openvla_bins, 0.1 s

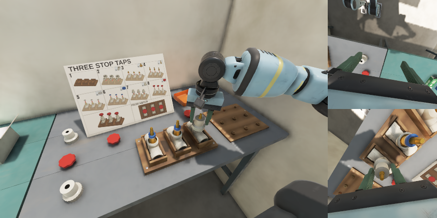R 135 42 499, 0 78 62, -97 -15 19, 46. L -321 191 168, 0 78 62, -93 23 -29, 110. Base. Camera 1249, 0 -78 -62

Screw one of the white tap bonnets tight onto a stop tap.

128 128 128 128 97 103 107 128 128 128 128 128 128 255 128 128 128
